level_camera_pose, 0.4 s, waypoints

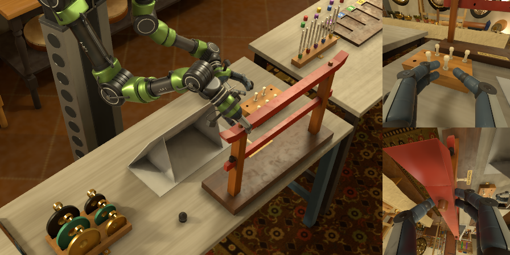R 171 1221 1166, 45 88 13, -59 19 78, 29, tips 0 -24 145, 12 22 146, -12 22 146. L 236 1505 1652, 83 22 -52, -53 0 -85, 24, tips 0 21 145, 12 -20 147, -12 -20 146. Base. Camera 1587, 1 72 69, 100 -1 0
R543805542545588513441519578029t500500500i500500500m500500500 L559876663583522448447500415024t500500500i500500500m500500500 B500500500

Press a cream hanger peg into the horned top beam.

R543805542545588513441519578015t500520493i500484495m500483495 L561877662583522449447500415024
